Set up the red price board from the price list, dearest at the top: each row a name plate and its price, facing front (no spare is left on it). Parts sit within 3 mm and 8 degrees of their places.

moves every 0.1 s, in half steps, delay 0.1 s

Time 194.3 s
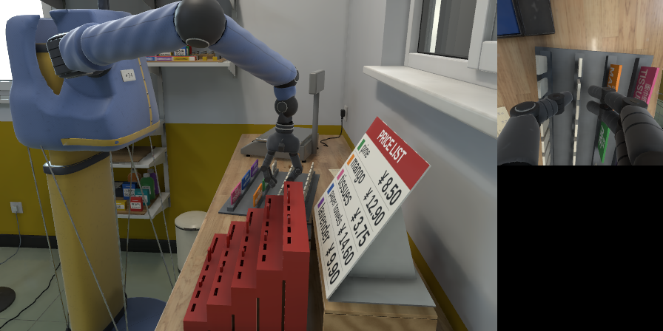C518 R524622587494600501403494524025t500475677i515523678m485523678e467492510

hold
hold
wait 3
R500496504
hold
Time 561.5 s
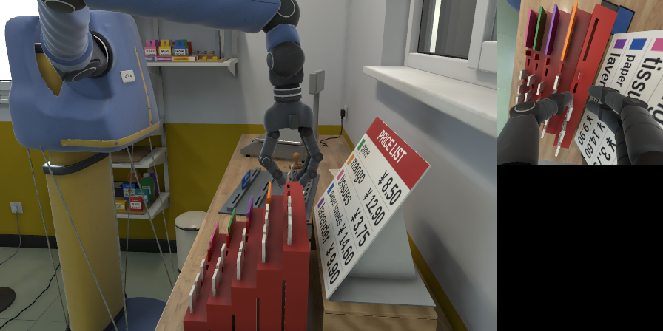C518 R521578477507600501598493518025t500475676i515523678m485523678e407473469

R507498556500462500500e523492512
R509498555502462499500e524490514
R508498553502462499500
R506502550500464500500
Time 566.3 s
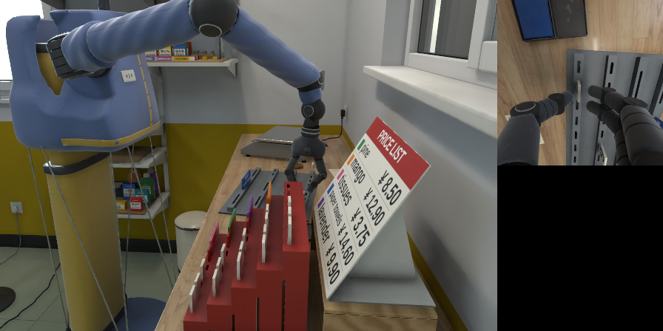C518 R544624582492600502404492526022t500477676i515522678m485521678e474486522

R498524501t500504500i500496500m500495500
R499516503i500496500m500495500
R499508503t500503500i500496500m500495500
Rt500504500i500496500m500495500
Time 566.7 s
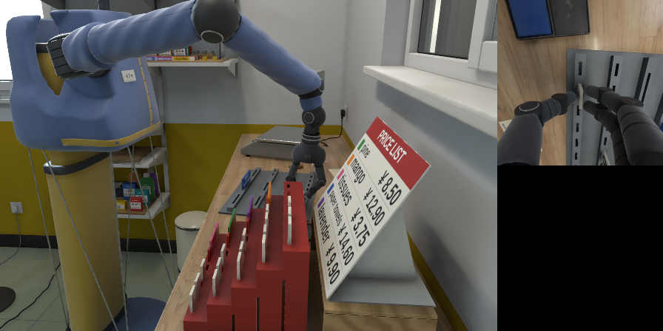C518 R544629581492600502404492526012t500482676i515517678m485516678e475489522

Ri500496500m500495500
Rt500503500i500496500m500495500
Rt500504501i500496500m500495500
Rt500499501i500496501m500500499
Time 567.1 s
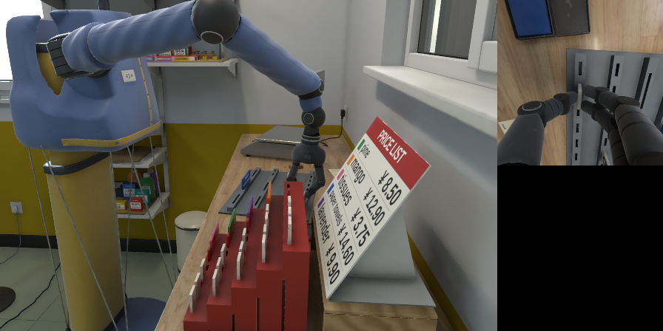C518 R544630581492600502404492526004t500485676i515512678m485511678e475490522

Ri500496500m500501499
Rt500506498i500497499m500494498
R498494504t500517492i500491495m500486495
R497484502t500526487i500484492m500480492
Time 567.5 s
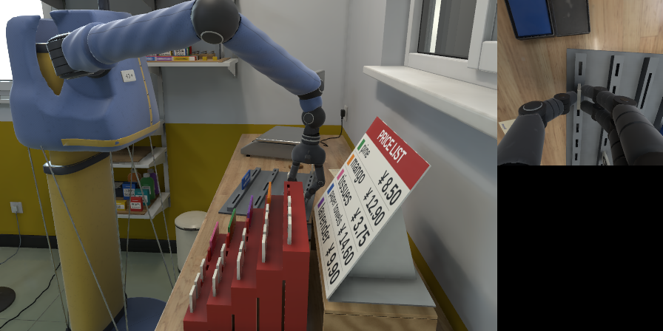C518 R544630581492600502404492526002t500485677i515510678m485510678e475490522

R498474501t500526485i500482490m500479490
R499464498500502500500t500526486i500482491
R496458493500506500500t500525487
R495454480500514500500
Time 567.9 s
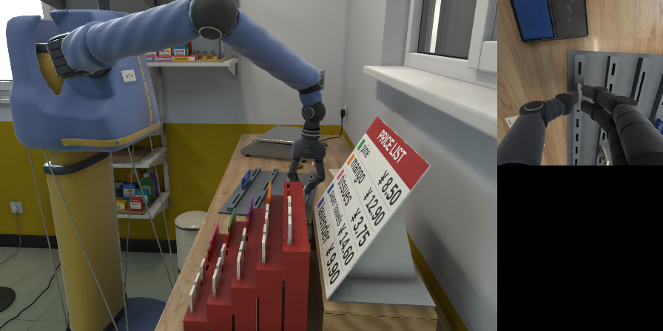C518 R544624581492600502404492527000t500487676i515510677m485509678e474487521

R493454465500522500500e477482472
R495454455500530500500e470480464
R493454451500534500500e468486461
R493456451500536500500
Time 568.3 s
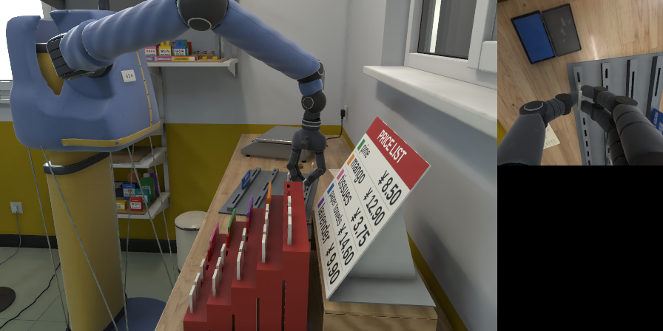C518 R543615572493600504411492544000t500487676i515510677m485509678e468482515

R493458451498536501500
R492462454498536501500
R492464458500536500500
R492464458500536500500
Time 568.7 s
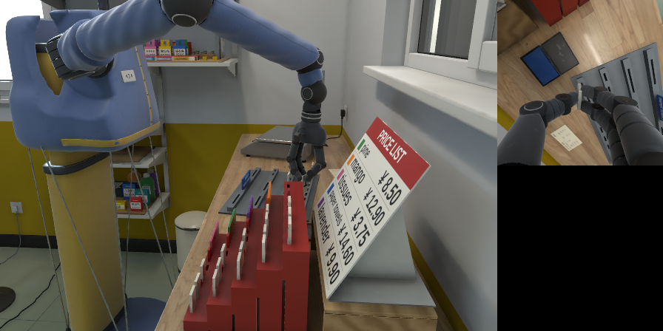C518 R542606562495600505426493567000t500487676i515510677m485509678e460480506

R494464457499536503500
R493466460499536503500
R494466462500538500500
R493468460500536500500e474496476
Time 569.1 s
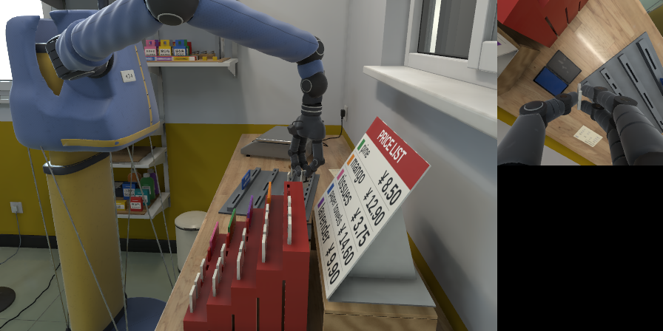C518 R540599552495600507447492584000t500487676i515510677m485509678e454479499

R491468461500536500500
R492468463498536501500
R492468463498536501500
R493466465500536500500
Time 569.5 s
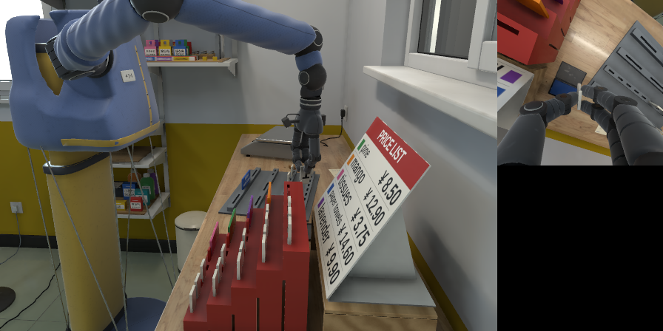C518 R539593543497600508472492596000t500487676i515510677m485509678e447478493

R492466463500536500500
R490468462498536501500e476494482
R491470464498536501500e477482488
R492472466500536500500m500478489e477474492
